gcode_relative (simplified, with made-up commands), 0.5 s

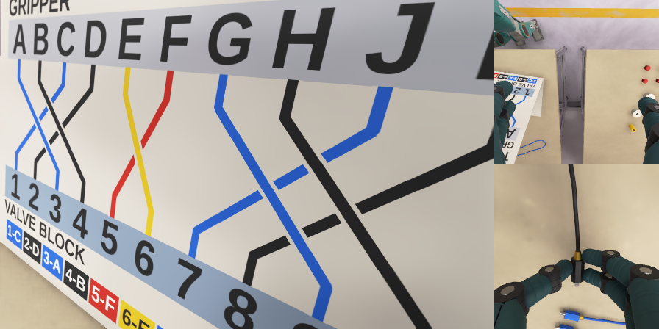R 547 -125 58, 3 0 -100, -48 88 -1, 8, tips 0 -12 144, 12 14 145, -12 13 145. L 266 449 371, -1 1 -100, 30 95 1, 126, tips 0 75 145, 12 -74 147, -12 -74 147. Base. Head 0 36. Camera 196 0 201, 81 0 -58, 0 -100 0

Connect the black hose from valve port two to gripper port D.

T1 G91 G1 X-74.0 Y-64.1 Z87.5 A-2.9 B-1.2 C-7.8 S0.0
T1 M100 (thumb) 0.0 5.6 -3.7
T1 M100 (index) 0.0 -3.7 -1.5
T1 M100 (middle) 0.0 -3.9 -2.7
